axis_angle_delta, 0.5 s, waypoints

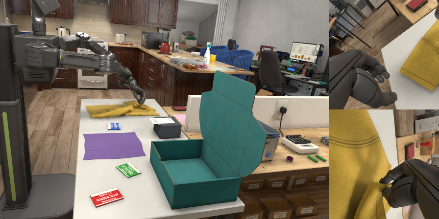R 600 50 830, 0 -57 -82, 94 28 -19, 0, tips 10 48 97, 20 49 106, 1 51 106, -10 42 102, -24 44 92. L 519 248 902, 1 -1 -100, -98 -18 0, 26, tips 13 -20 105, 18 -58 105, 4 -59 105, -10 -59 102, -23 -61 92. Base. Camera 296 -1446 1302, 29 90 -31, 96 -27 9

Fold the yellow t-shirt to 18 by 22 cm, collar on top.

right position: 0.0 -0.1 -0.2; rotation: 0.40 0.38 0.83 0.2; thumb: 0.8 2.2 -1.7; index: -0.4 -2.5 -1.2; middle: 0.2 -1.4 -0.7; ring: 0.0 0.0 0.0; little: 0.0 0.0 0.0
left position: -0.2 0.0 0.0; rotation: -0.04 0.04 -1.00 0.8; gripper: 2.6; thumb: 0.0 -0.1 0.0; index: 0.0 -0.1 0.0; middle: 0.0 0.0 0.0; ring: 0.0 0.0 0.0; little: 0.0 0.0 0.0
base: 0.0 0.0 0.0
